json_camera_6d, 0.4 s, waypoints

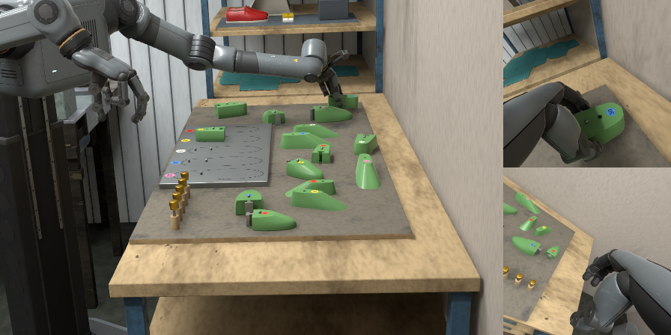R -251 -101 1396, 5 95 32, 98 2 -20, 55, tips 17 10 124, 27 82 125, 6 82 124, -13 41 66. L 284 -220 2402, 38 88 29, -4 33 -94, 47, tips 17 -15 123, 26 -77 125, 6 -80 124, -13 -40 60. Base. Camera 634, -4 -95 -32
{"right": {"position": [-0.251, -0.101, 1.396], "rotation": [0.198, -0.323, 0.925, 0.979, 0.018, -0.203], "gripper": 0.055, "thumb": [0.017, 0.010, 0.124], "index": [0.027, 0.082, 0.125], "middle": [0.006, 0.082, 0.124], "ring": [-0.013, 0.041, 0.066]}, "left": {"position": [0.284, -0.220, 2.402], "rotation": [0.922, -0.351, -0.163, -0.042, 0.326, -0.944], "gripper": 0.047, "thumb": [0.017, -0.015, 0.123], "index": [0.026, -0.077, 0.125], "middle": [0.006, -0.080, 0.124], "ring": [-0.013, -0.040, 0.060]}, "base": [0.000, 0.000, 0.000]}

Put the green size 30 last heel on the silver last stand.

{"right": {"position": [-0.252, -0.102, 1.396], "rotation": [0.198, -0.324, 0.925, 0.979, 0.017, -0.204], "gripper": 0.055, "thumb": [0.017, 0.010, 0.124], "index": [0.027, 0.082, 0.124], "middle": [0.006, 0.083, 0.124], "ring": [-0.013, 0.041, 0.066]}, "left": {"position": [0.262, -0.238, 2.319], "rotation": [0.856, -0.249, -0.452, -0.369, 0.318, -0.873], "gripper": 0.032, "thumb": [0.019, -0.034, 0.120], "index": [0.025, -0.067, 0.123], "middle": [0.006, -0.070, 0.122], "ring": [-0.013, -0.041, 0.057]}, "base": [0.000, 0.000, 0.000]}
